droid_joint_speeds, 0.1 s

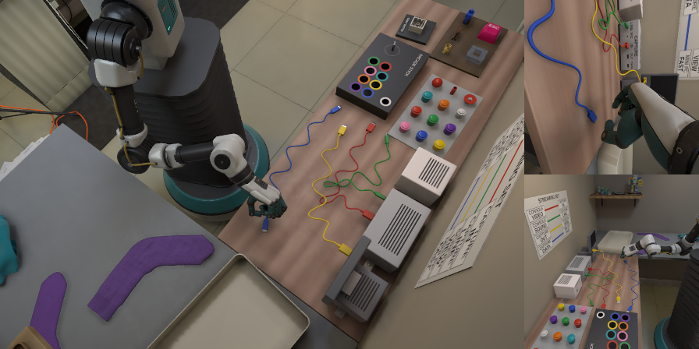R joints -5 26 117 -12 -67 -6, 425 -431 49, 8 -64 -77, 99 11 1, 14, tips 17 26 106, 18 67 108, 7 44 74, -10 40 66, -22 39 60. Torso joints 309. Base. Camera 565 -708 1012, -17 39 -91, 97 22 -9

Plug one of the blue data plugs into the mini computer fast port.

[-0.03, 0.01, -0.01, -0.01, 0.03, 0.03, 0.85, 0.000, 0.000, 0.000, 0.000, 0.000, 0.000, 0.000, 0.000, 0.000, 0.000, 0.000, 0.000, 0.000, 0.000, 0.000, 0.000, 0.000, 0.000, 0.00]
